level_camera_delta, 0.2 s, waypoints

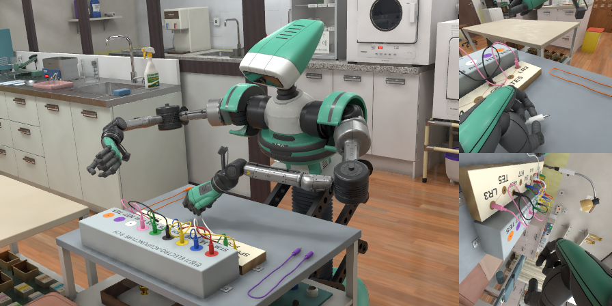R -436 501 1537, -60 43 -68, 75 1 -66, 12, tips 17 27 107, 18 66 107, 6 43 74, -10 40 66, -22 39 59. L -133 645 1578, -12 85 51, 97 0 23, 1, tips 17 -35 106, 19 -56 108, 6 -45 62, -11 -43 56, -22 -42 51. Base. Camera 676, -1 28 96, 100 5 0

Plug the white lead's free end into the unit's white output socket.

R500500500500500500499t500500500i500501500m500500500r500500500l501500499 L494477494488505498499t501495498i501505497m500501501r500500500l501501501 B500500500
